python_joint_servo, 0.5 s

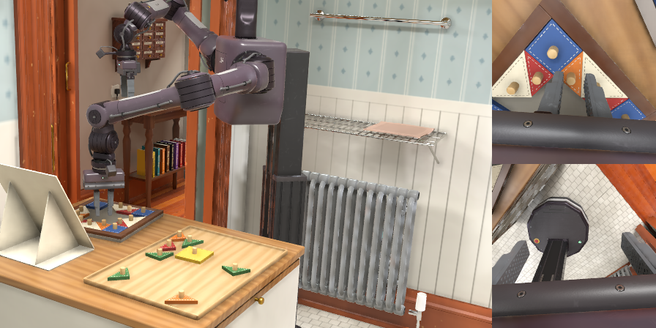R joints -41 141 60 114 -77 38 154, 423 -161 338, -4 4 -100, 10 -99 -4, 110. L joints 85 44 -104 81 -72 -1 43, 530 270 68, 1 0 -100, 100 9 1, 24. Torso joints 786. Base. Camera 631 2052 682, -27 -93 -25, -96 27 5
right.servo_j([-0.711, 2.468, 1.049, 1.994, -1.339, 0.655, 2.691])
right.gripper.move(0.110)
left.servo_j([1.488, 0.771, -1.820, 1.420, -1.252, -0.023, 0.746])
left.gripper.move(0.024)
torso.move(0.786)
base.move(0.000, 0.000, 0.000)

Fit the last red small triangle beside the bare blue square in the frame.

right.servo_j([-0.712, 2.469, 1.048, 1.992, -1.338, 0.653, 2.691])
left.servo_j([1.534, 1.153, -1.900, 1.738, -1.208, -0.082, 0.409])
